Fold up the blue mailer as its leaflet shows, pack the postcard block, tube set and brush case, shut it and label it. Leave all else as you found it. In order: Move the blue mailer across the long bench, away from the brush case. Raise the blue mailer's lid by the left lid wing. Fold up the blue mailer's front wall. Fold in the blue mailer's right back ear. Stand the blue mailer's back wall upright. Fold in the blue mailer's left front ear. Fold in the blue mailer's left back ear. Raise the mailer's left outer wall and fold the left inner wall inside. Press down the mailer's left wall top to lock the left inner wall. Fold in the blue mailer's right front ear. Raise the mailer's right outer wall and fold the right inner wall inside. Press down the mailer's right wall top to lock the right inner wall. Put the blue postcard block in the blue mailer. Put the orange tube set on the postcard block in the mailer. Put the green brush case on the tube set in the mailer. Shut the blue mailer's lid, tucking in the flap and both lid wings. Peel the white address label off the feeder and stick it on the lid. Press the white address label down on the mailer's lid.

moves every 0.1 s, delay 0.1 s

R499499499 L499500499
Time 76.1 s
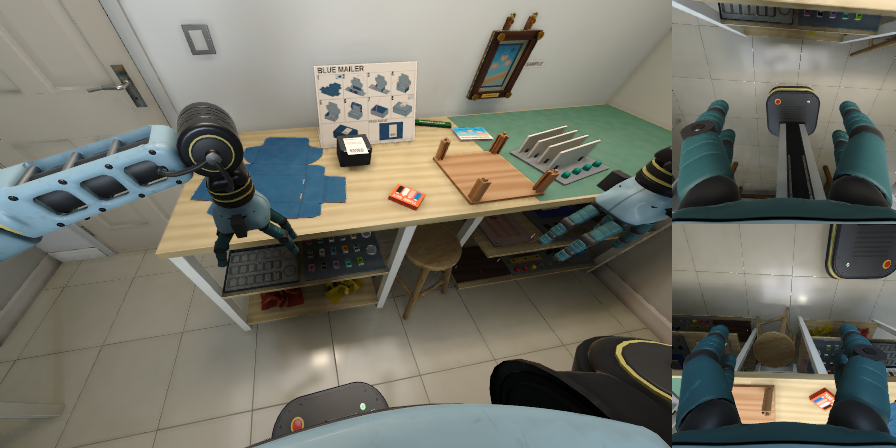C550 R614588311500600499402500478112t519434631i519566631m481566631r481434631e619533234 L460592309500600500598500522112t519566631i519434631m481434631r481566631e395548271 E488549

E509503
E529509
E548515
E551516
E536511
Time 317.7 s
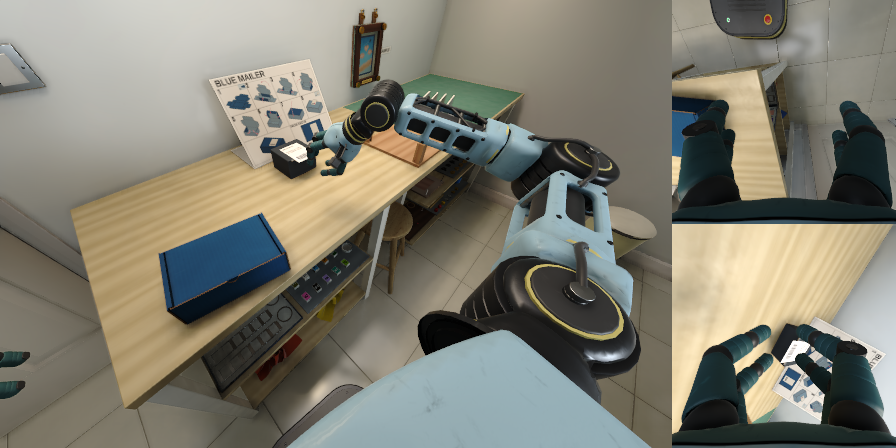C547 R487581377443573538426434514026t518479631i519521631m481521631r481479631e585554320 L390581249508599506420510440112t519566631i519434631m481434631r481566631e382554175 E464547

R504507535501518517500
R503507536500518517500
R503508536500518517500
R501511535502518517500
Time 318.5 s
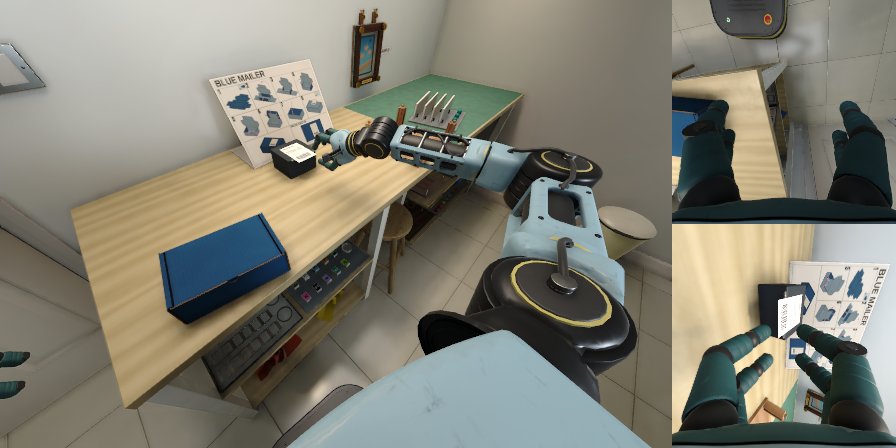C547 R487589402438546563466411532026t518479631i519521631m481521631r481479631e584558321 L390581249508599506420510440112t519566631i519434631m481434631r481566631e382554175 E464547

R488527511
R494513502504499504500
hold
hold
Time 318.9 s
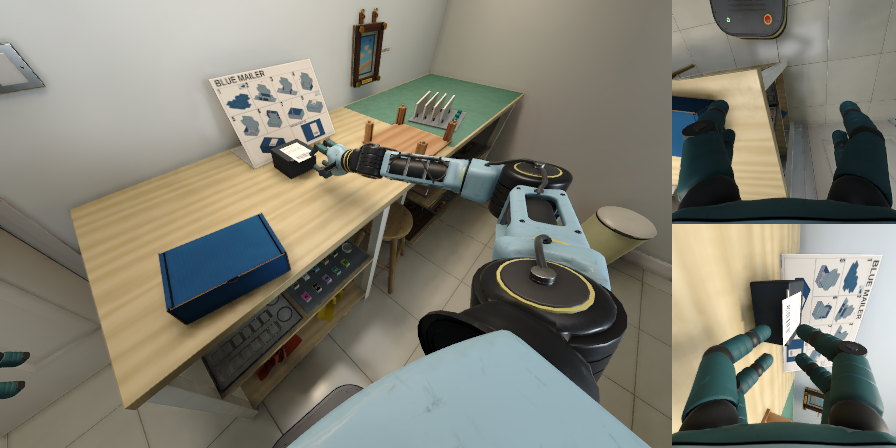C547 R484597406435535568476406525026t518479631i519521631m481521631r481479631e580564323 L390581249508599506420510440112t519566631i519434631m481434631r481566631e382554174 E464547

hold
R495502504t500501500i500498500m500498500r500502500e491499506
R490505509i500499500m500499500r500501500
R485506513
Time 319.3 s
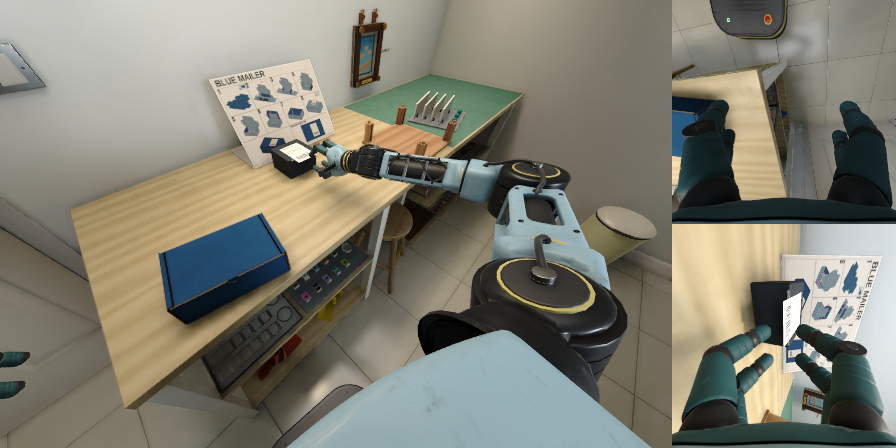C547 R483598407435534567476406525024t518479631i519520631m481520631r481480631e579564323 L390581249508599506420510440112t519566631i519434631m481434631r481566631e382554174 E464547

R484507514
R484506514
R485506514
R485506514
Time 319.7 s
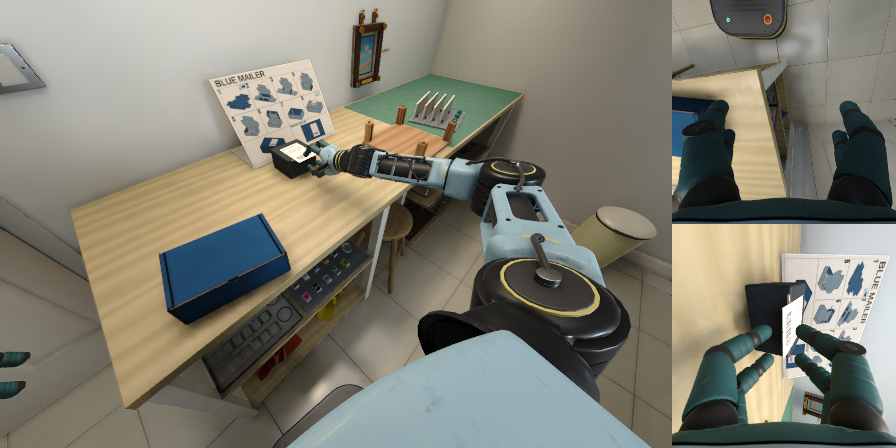C547 R478600411435534567476406525024t518480631i519520631m481520631r481480631e573565326 L390581249508599506420510440112t519566631i519434631m481434631r481566631e383554174 E464547

R486506513
R490504509
hold
hold
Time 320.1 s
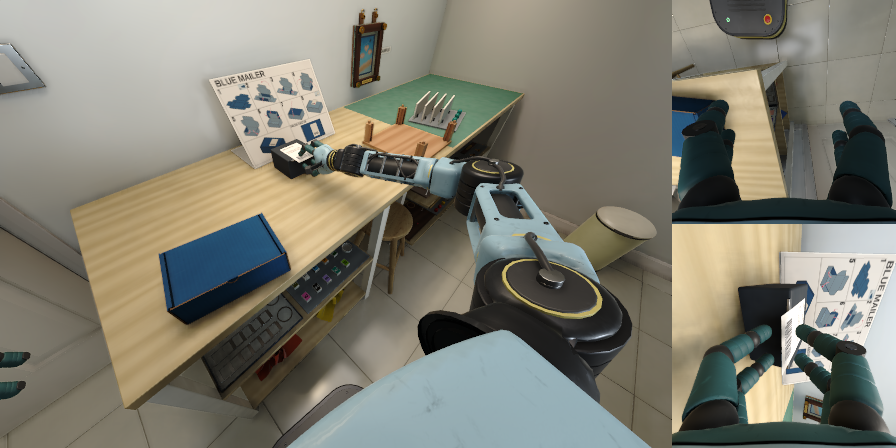C547 R474602416435534567476406525024t518480631i519520631m481520631r481480631e567567329 L390581249508599506420510440112t519566631i519434631m481434631r481566631e383554174 E464547

Rt500505500i500495500m500495500r500505500
hold
Rt500505500i500495500m500495500r500505500
Rt500505500i500495500m500495500r500505500
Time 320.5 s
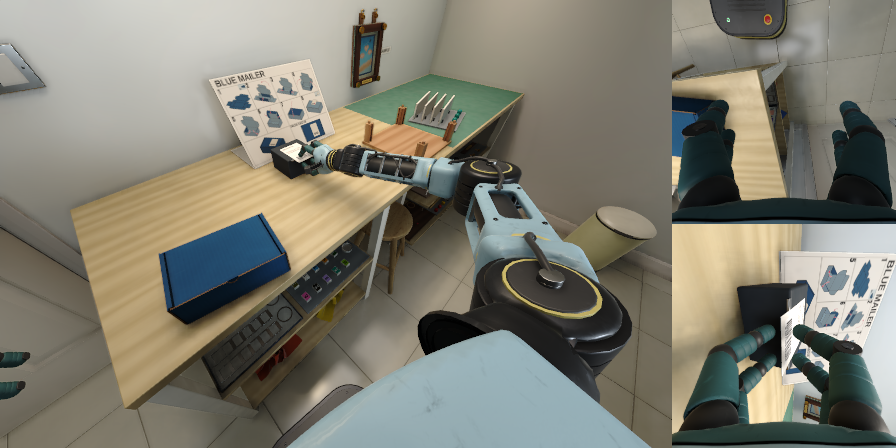C547 R473602416435534568476406525016t518484631i519516631m481516631r481484631e566567329 L390581249508599506420510440112t519566631i519434631m481434631r481566631e383554174 E464547

Rt500505500i500495500m500495500r500505500
Rt500505500i500495500m500495500r500505500
Rt500505500i500495500m500495500r500505500
Rt500505500i500495500m500495500r500505500
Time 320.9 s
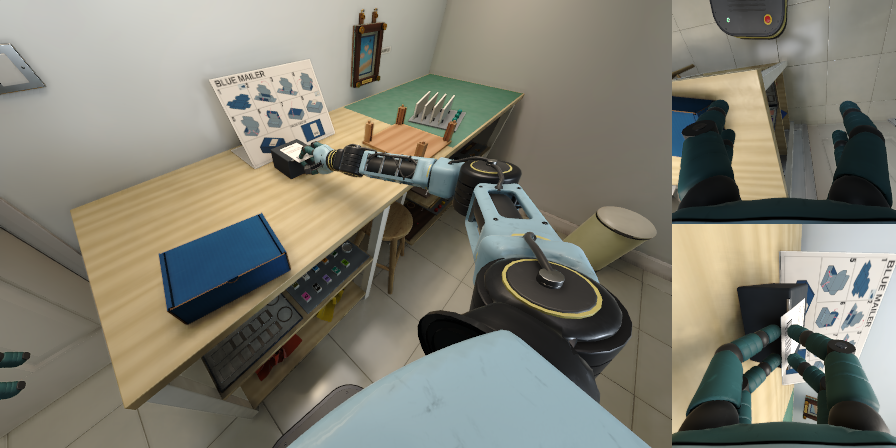C547 R473602416435534568476406525004t518490631i519511631m481511631r481489631e566567329 L390581249508599506420510440112t519566631i519434631m481434631r481566631e383554174 E464547

Rt500505500i500495500m500495500r500505500
Rt500502499i500497499m500497499r500503499
Rt500505497i500491495m500491495r500509495
Rt500509495i500485492m500485492r500514492
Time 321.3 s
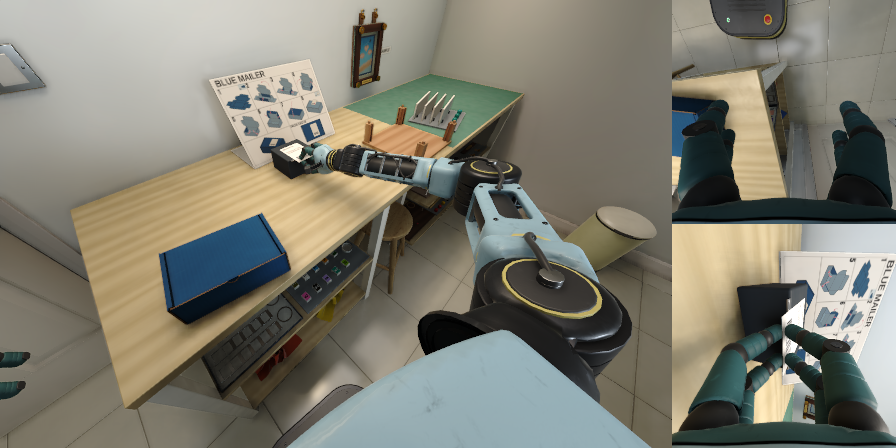C547 R474602416435534568476406525000t518493631i519508632m481508632r481493631e566567329 L390581249508599506420510440112t519566631i519434631m481434631r481566631e382554174 E464547

Rt500509495i500484491m500484491r500516491
R501499499m500485492r500515492
hold
Ri500485493m500486493r500514493
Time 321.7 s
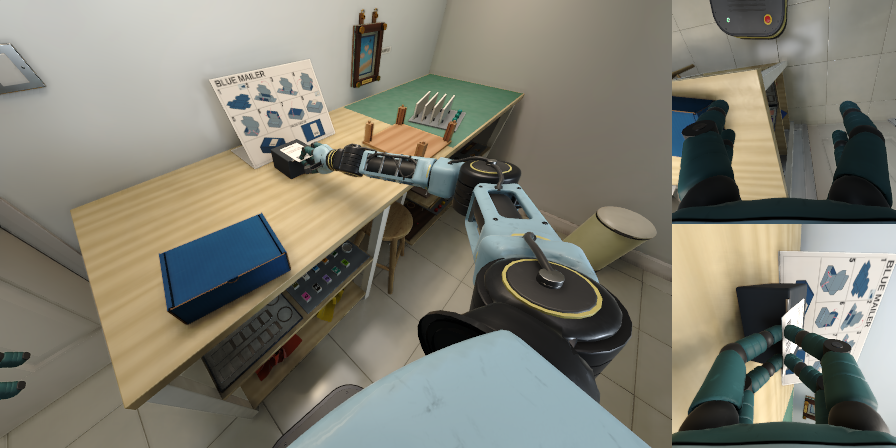C547 R473602416435534568476406525000t518494630i519507630m481506630r481494630e566567329 L390581249508599506420510440112t519566631i519434631m481434631r481566631e383554174 E464547

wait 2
R500496500
R500492501
R499487501
R498484502
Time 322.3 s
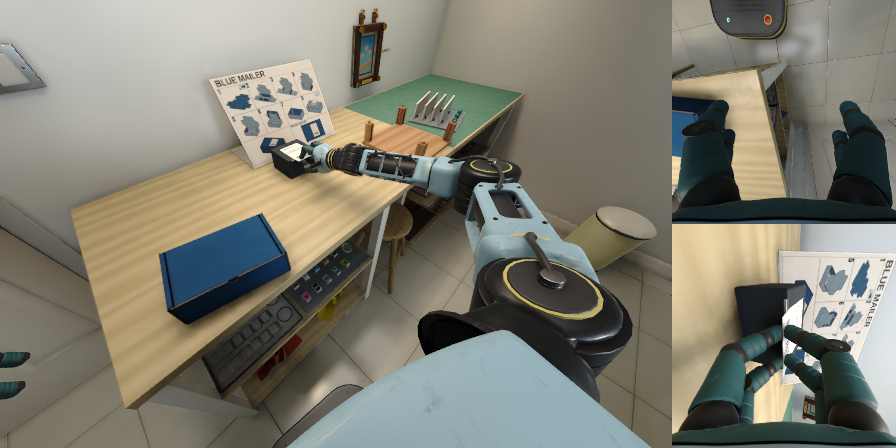C547 R473601416435534568476406525000t518495630i519506630m481506630r481494630e566566329 L390581249508599506420510440112t519566631i519434631m481434631r481566631e383554174 E464547

R498481502
R499477501
R504466496498500498500
R509456489496500496500
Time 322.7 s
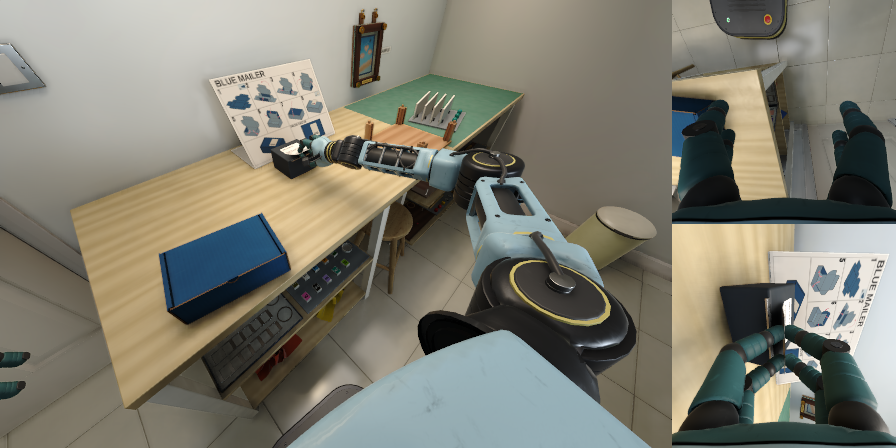C547 R473596417435534568476406525000t518495630i519506631m481506630r481495630e565563330 L390581249508599506420510440112t519566631i519434631m481434631r481566631e383554174 E464547

R510451482493500494500e513467496 Le501500501
R506453476491500492500e509470496
R497464468492500493500
R488476459493501494500
